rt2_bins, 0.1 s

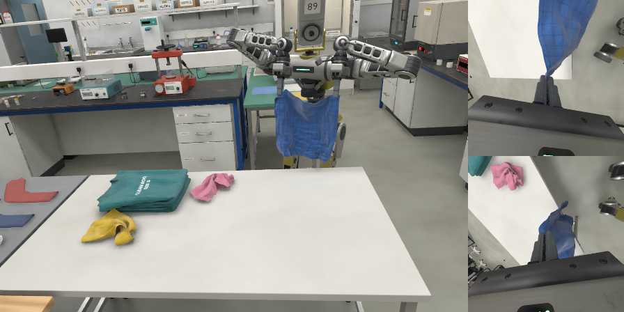R 389 19 1161, 34 6 -94, -92 -17 -35, 2. L 346 265 1161, 34 6 -94, -92 -17 -34, 2. Base. Camera 1715 784 1571, -71 -57 -42, -59 80 -8

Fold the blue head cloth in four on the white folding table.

0 128 128 128 128 128 128 248 128 128 128 128 128 128 255 126 128 140
